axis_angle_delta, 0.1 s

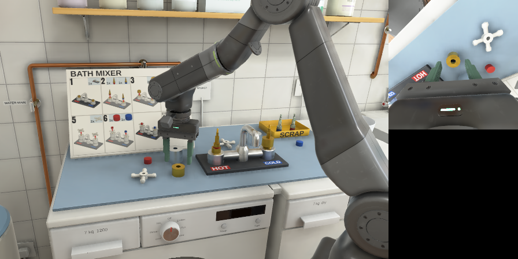R 587 -55 63, 0 0 -100, 92 39 0, 57. Base. Camera 71 589 471, 54 -76 -36, -81 -59 3

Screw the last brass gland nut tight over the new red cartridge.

position: 0.0 -0.1 -1.5
base: 0.0 0.0 0.0
